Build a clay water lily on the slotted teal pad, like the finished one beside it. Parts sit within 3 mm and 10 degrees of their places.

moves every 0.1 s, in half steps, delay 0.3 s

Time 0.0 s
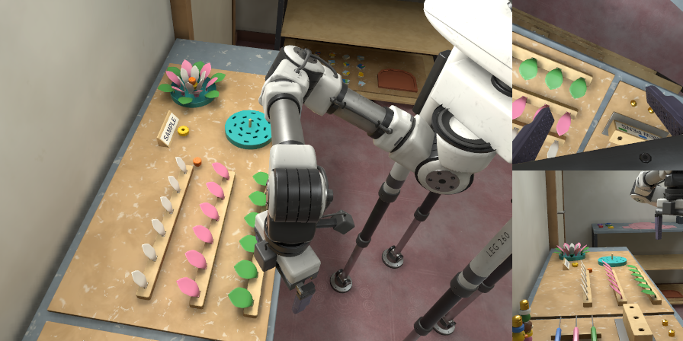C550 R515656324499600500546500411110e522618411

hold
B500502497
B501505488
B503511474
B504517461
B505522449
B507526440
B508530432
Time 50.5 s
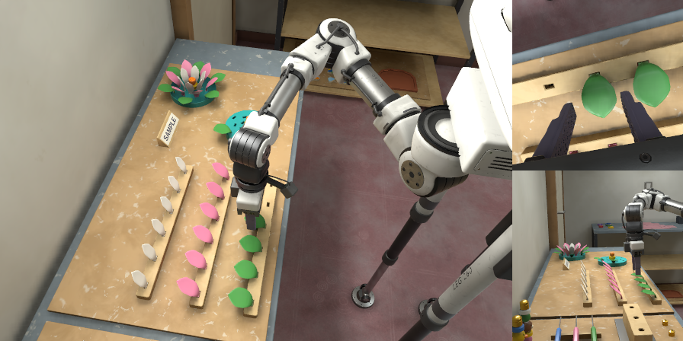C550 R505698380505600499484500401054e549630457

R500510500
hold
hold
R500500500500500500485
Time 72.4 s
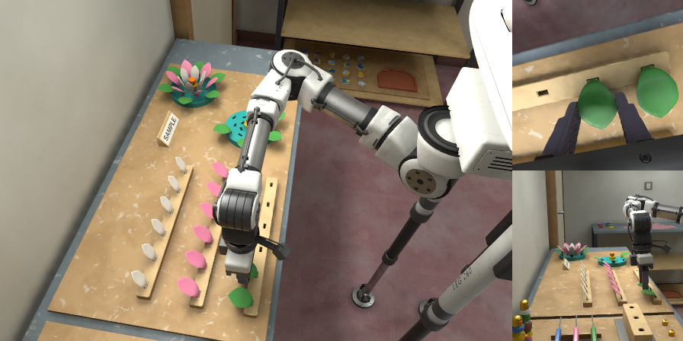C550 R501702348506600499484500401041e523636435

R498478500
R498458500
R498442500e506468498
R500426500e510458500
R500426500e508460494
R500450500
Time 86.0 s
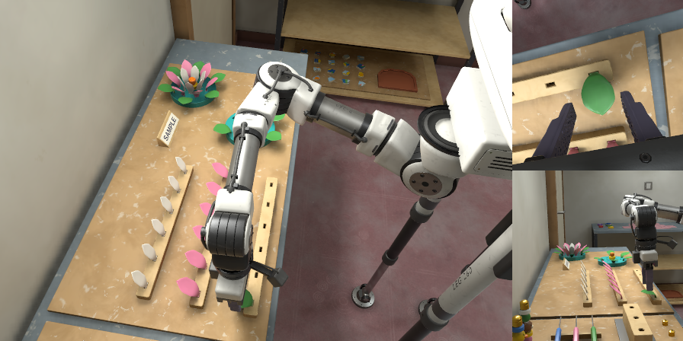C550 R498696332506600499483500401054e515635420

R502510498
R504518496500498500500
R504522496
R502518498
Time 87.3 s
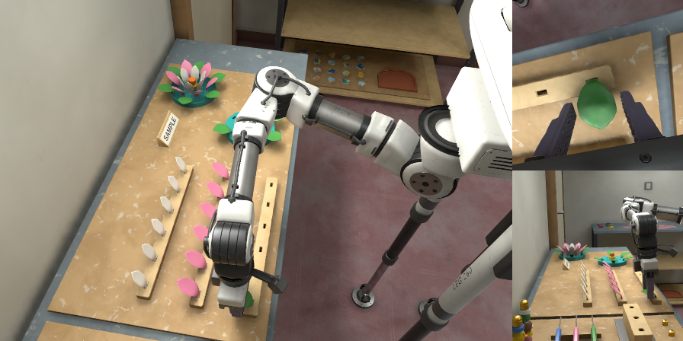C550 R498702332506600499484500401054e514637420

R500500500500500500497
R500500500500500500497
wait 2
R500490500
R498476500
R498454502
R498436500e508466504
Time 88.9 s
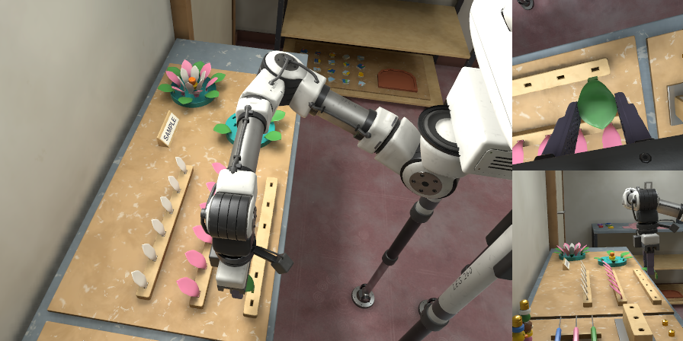C550 R498683332506600499484500401041e516628420

R497474542500504500500
R493474576500506500500
R491482604500508502500e555496583
R490492624500512502500e569500595
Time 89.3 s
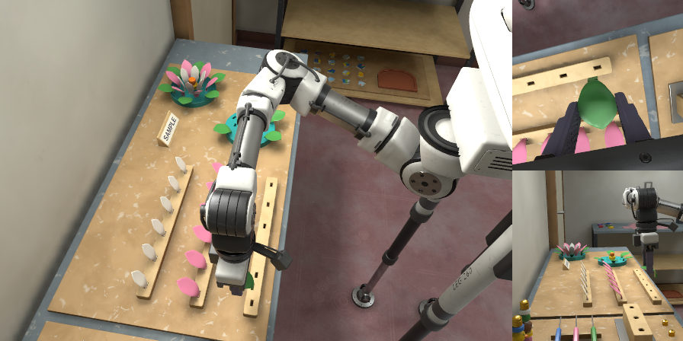C550 R498681334506600499483500401041e517628421

R490496628500512500500e575506593
R490500630500514500500e577514585
R488500630502514500500e579514577
R490500630502514502500e581510567
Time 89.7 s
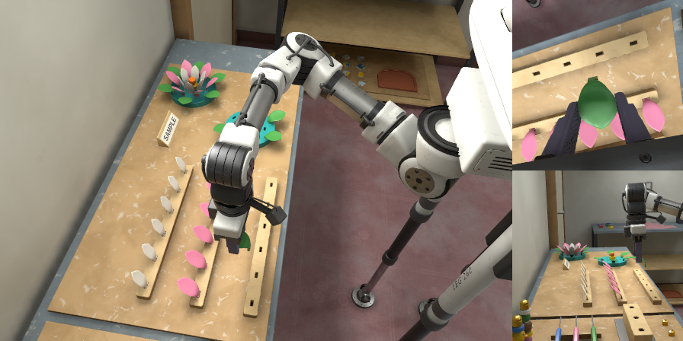C550 R496678356504600498477499403041e527627437

R490500630502514502500e583510561
R490500630500516502500e581514553
R488500630500516500500e577512545
R488500630502516500500
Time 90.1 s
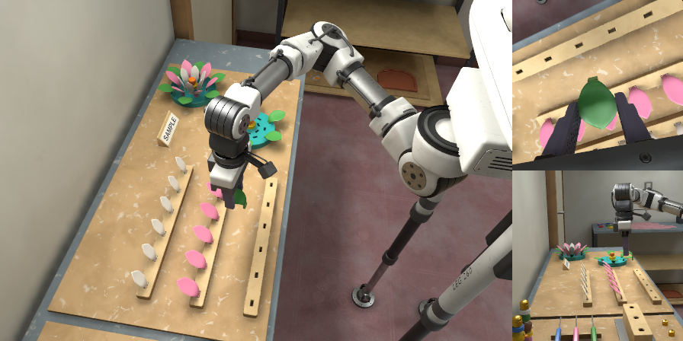C550 R494678383503600498467500405041e543630453

R488500630502516502500
R490502630502516502500
R490500630502516502500e552506519
R488500630502516502500e542502513
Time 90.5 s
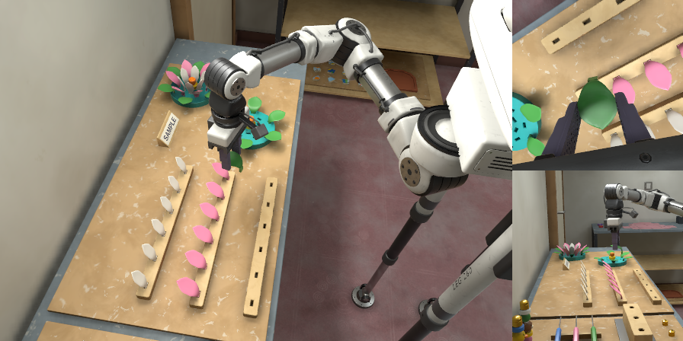C550 R491678410502600498457500410041e559632463

R488500630502514502500e538504511
R490502630502514500500e526506508
R490500630502514500500e520504506
R488502630502512502500e512504504
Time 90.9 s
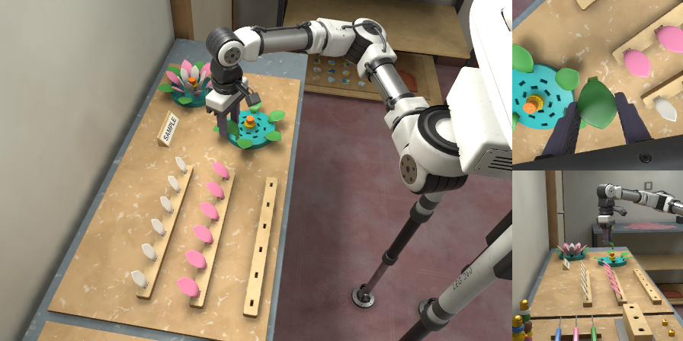C550 R489678437501600499447500415041e570635468

R488510624502510502500e504506502
R490524606502508502500e498510500
R493536580
R497548544502502500500
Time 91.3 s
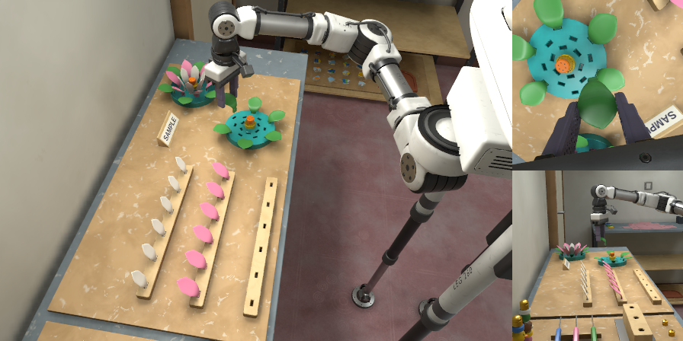C550 R487678464500600499440500420041e575636469

R498552512
R500554498
R502550496
R502538498e506512502
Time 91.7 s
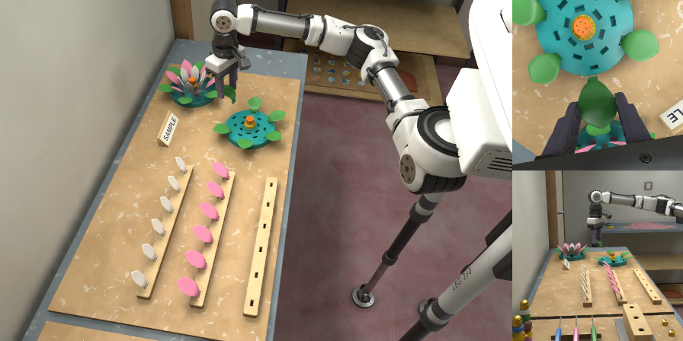C550 R486686478500600500437500422041e574640469

R500524498e504506502
R500510500
hold
hold
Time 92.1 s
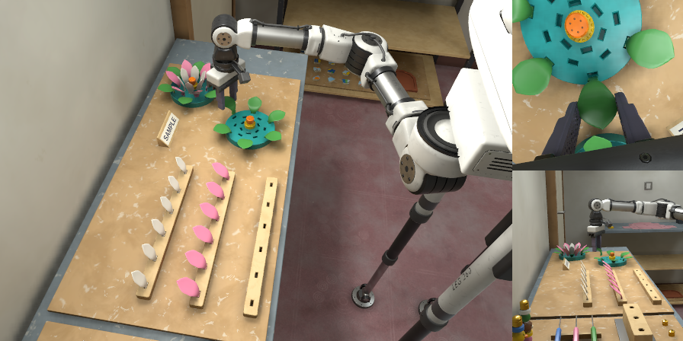C550 R486695477500600500437500422041e575645470

hold
hold
hold
R500502500
R500506500
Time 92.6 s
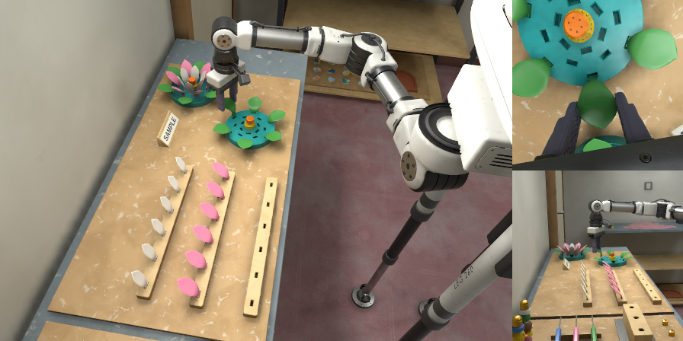C550 R486696477500600500437500422041e575645470

R500508502
R500510502
R500512500
R502512498
R502512500
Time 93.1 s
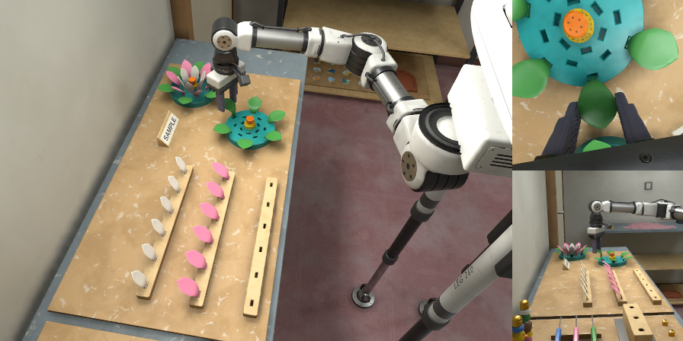C550 R486697477500600500437500422041e575646470

R502512500
R500512500
R500508500
R500506500
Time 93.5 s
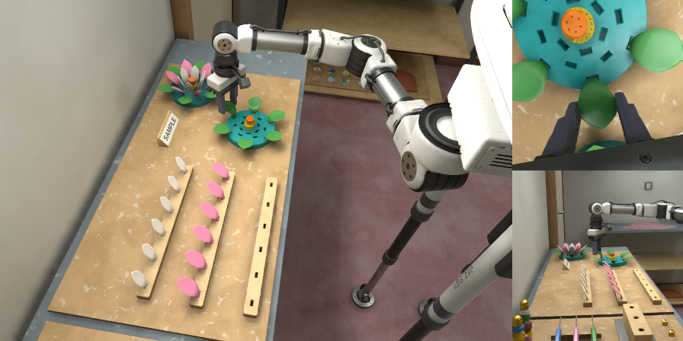C550 R486699477500600500437500422041e575647470

hold
hold
hold
R500500498500500500507
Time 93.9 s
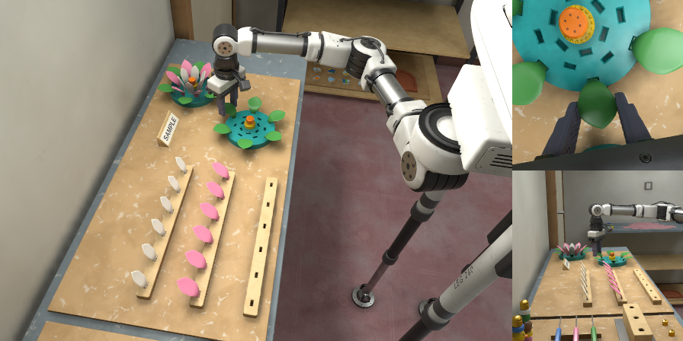C550 R486701477500600500437500422041e576648471

hold
R500500500
hold
hold
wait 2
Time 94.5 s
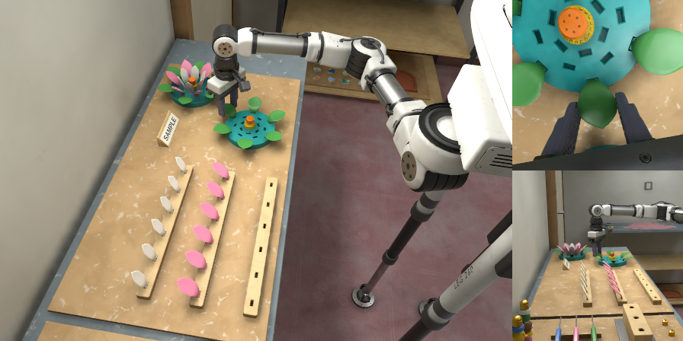C550 R486701477500600500437500422048e576648471

hold
R500482500
R500462500
R500442500e498466498
R500436496
R498442472498494500500
R497454442498486498503
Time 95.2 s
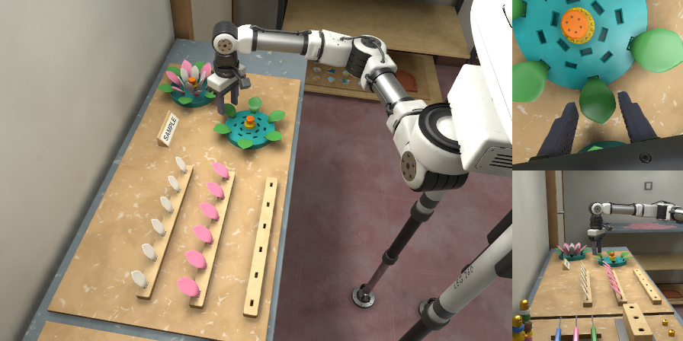C550 R486698477500600500437500422048e575647470

R495470412498478498500e490482496
R494482394500474498500e482484494
R492492382498470498500e474492492
R492498380498468496500e466500490
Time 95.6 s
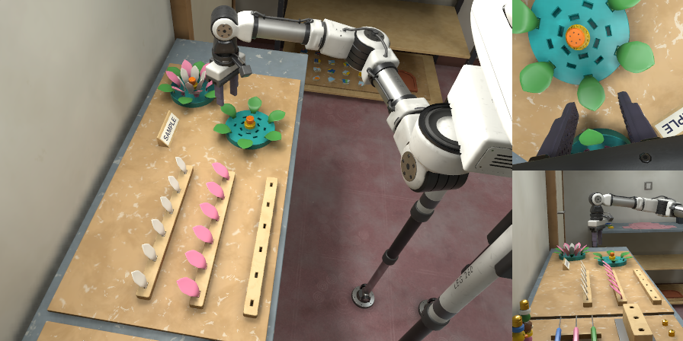C550 R486686471500600499441500420048e575641470

R494500382498466496500e460500489
R494502382498466496500e456502487
R494506384498470496500e450502483
R492512390498474498500e450502481
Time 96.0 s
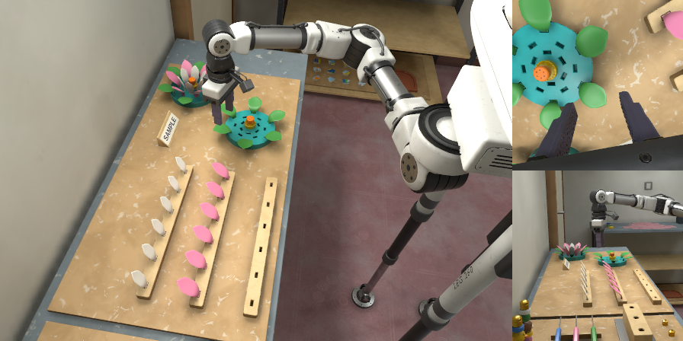C550 R485684449502600499458500409051e570639468

R495524408498482498500
R497532430498488498500
R497532462
R498522486
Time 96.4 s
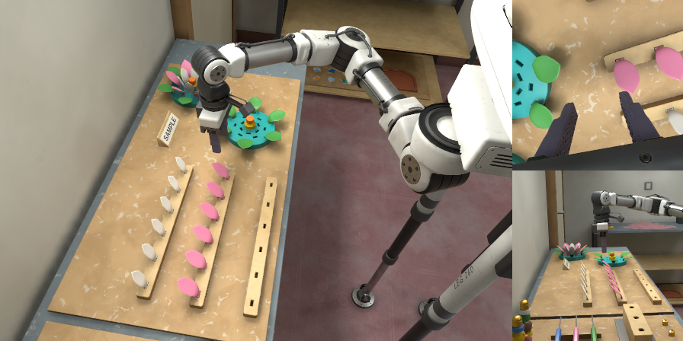C550 R483685425505600500479501402051e560639465

R500512500
hold
hold
hold
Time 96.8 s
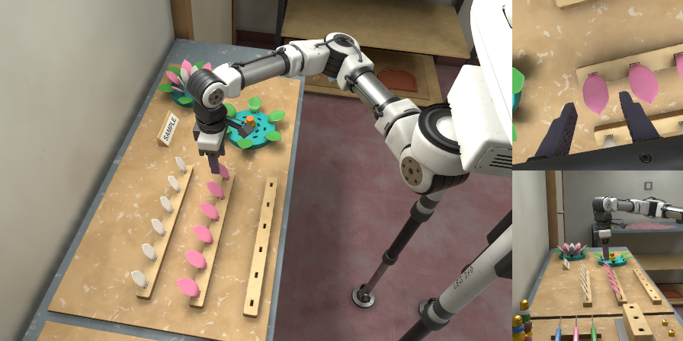C550 R483691415506600499484500401051e555642463

R502514502
R502530504
R502536504
R502530502
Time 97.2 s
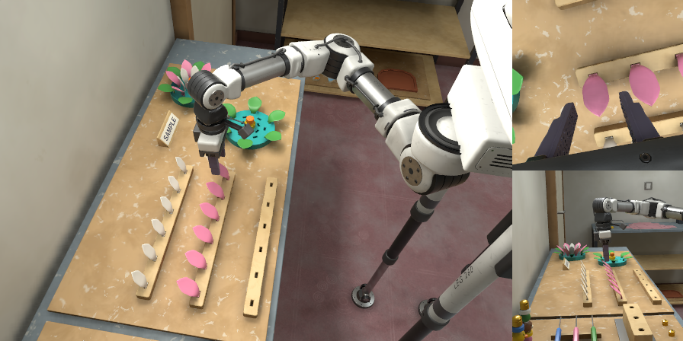C550 R483691415506600499484500401051e556642463

R502522500
R500514500e500500500
R500506500
hold
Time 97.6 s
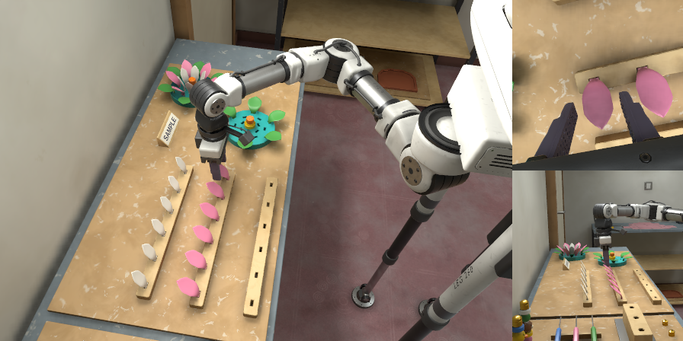C550 R483698416506600499484500401051e556646464

hold
R500500500500500500480
hold
hold
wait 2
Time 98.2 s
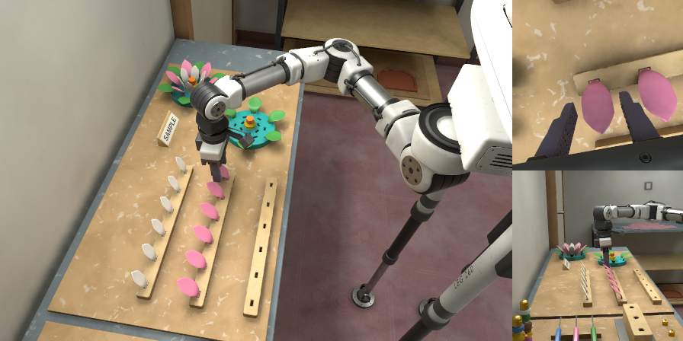C550 R483699416506600499484500401051e557646464

hold
R500500500500500500497
R500500500500500500497
hold
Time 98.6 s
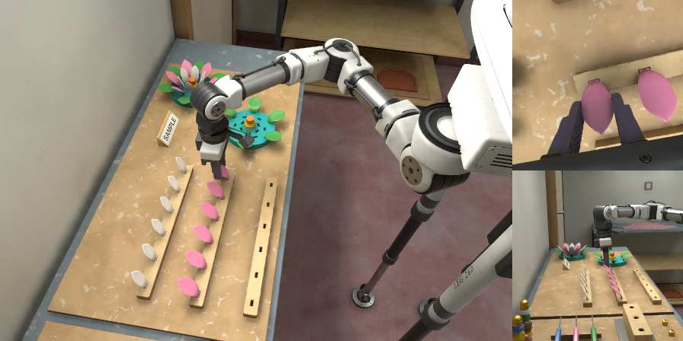C550 R483699416506600499484500401033e557646464

hold
R498490500
R498478500
R498458500
R500442500
R500428500e500458496
R500426500e502444494
R500450500e504456496
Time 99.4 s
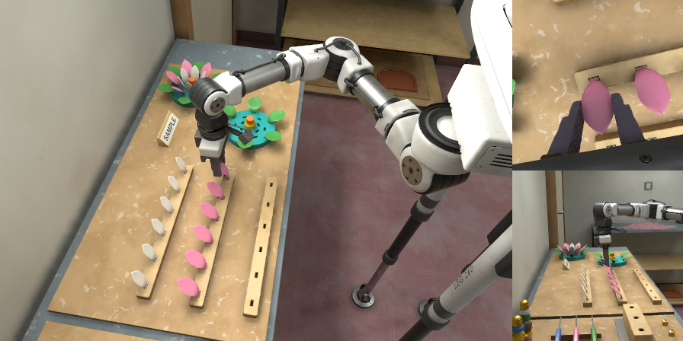C550 R483695416506600499484500401033e556644464

R500480500
R500500500500500500500
hold
R500498502
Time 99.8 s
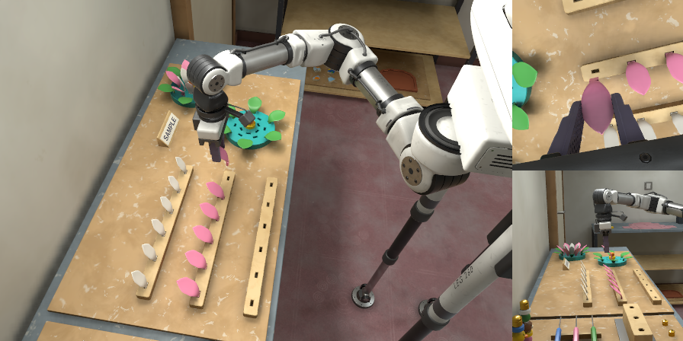C550 R483682416505600499484500401033e556635463

R500488516
R500478534500500502500
R503478560
R503484582500500502500e538496515
